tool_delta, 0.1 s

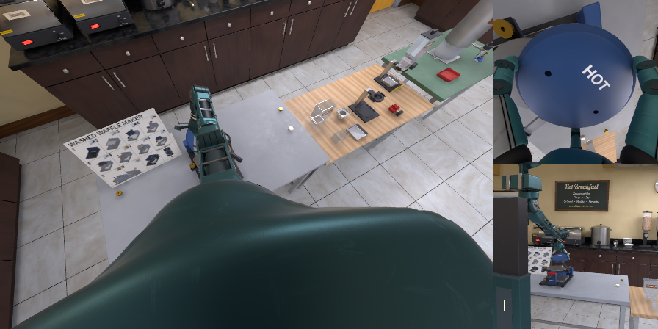R -217 695 488, -7 98 19, 32 -16 94, 148, tips 0 -94 147, 81 47 146, -81 47 146. Base. Camera 904, 0 90 43, 100 0 0

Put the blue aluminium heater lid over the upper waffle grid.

R490486498504498526500t500544508i464466508m534469509 B500500500
